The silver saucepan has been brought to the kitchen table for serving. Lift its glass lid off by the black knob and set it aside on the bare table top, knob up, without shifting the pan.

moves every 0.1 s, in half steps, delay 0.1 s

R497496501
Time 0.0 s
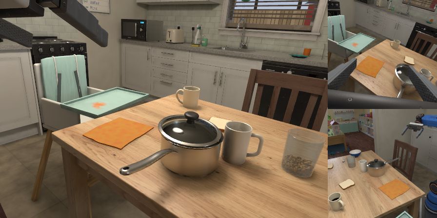C520 R459506348519538591598493483128

R509506510497504501500
R530520523494512504500
R548534538494520506500
R560544547491526507500
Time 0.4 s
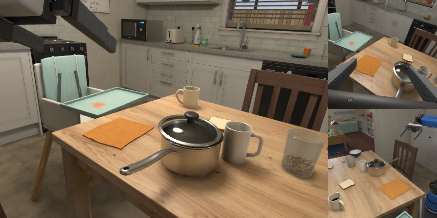C520 R463509351523541589597495478128

R565548550488528509500
R567550551488530509500
R569550550488530509500
R569550552489530507500
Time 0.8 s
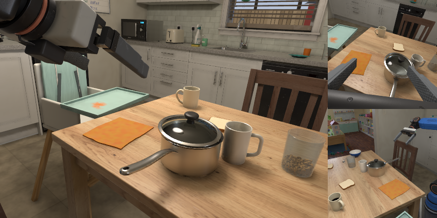C520 R480522363538550578590500457128

R568550549489530507500
R566548549488530509500
R568548549488530509500
R567548551489530507500
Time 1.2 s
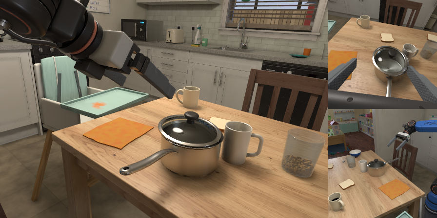C520 R495533373549559565579501439128

R566548549489528507500
R566548549489528507500
R559542544492522506500
R546532539495514502500
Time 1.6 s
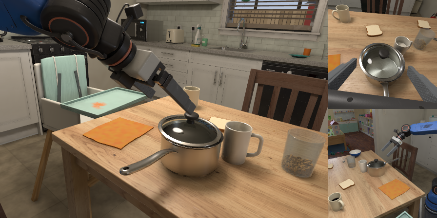C520 R509544383556566550566501425128

R527520524497508501500
R511506512
hold
hold
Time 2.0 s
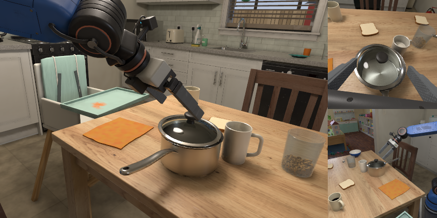C520 R513547386557567547563500423128

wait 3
R496494499
hold
R497494501
hold
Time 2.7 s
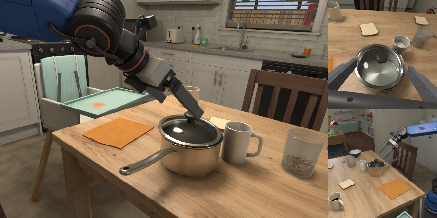C520 R513546386557567547563500423128

hold
R516514516503500503478
R533532533509500505460
R541540540511500506460
R536534536511500506460
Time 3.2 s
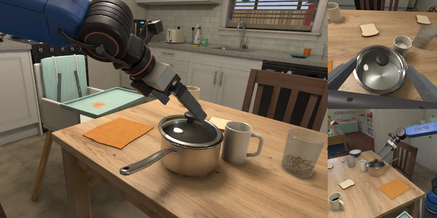C520 R518551391556566550563505423116

R528526529507500505461
R520518522
R509506512
hold
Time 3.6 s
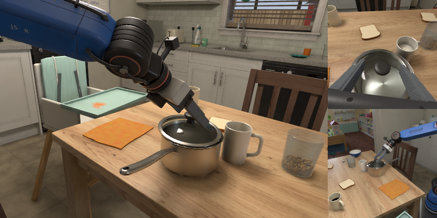C520 R523557396554566552563510423088

hold
R500498500500500500460
R500498500500500500460
R497498501500500500490
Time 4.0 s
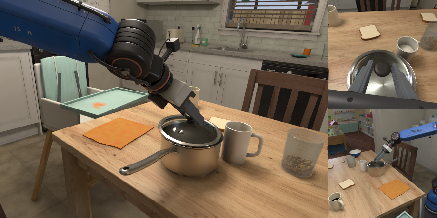C520 R524557396554566553563510423040

R497498501500500500490
R497498501500500500490
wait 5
R498480506
R497462514
R494448534501496498500
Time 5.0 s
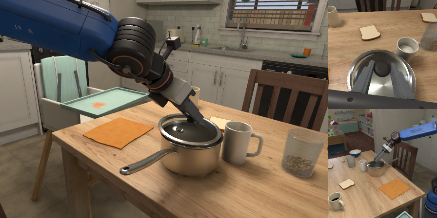C520 R524555397554566553563510423040

R491446556499494497500
R489454581499492497500
R485466597499488497500
R485480603499486497500
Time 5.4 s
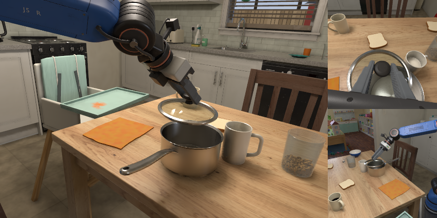C520 R522546413551566554568508427040

R485488603499488496500
R484492605499488496500
R484494605499488497500
R484496605499486497500
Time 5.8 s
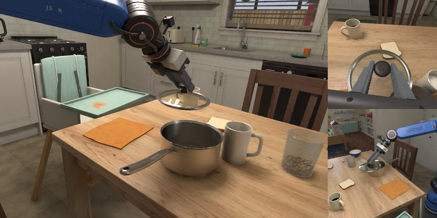C520 R519545435548566557574505432040

R484498605499486497500
R485508603499488497500
R486520599499488497500
R486540588499488497500
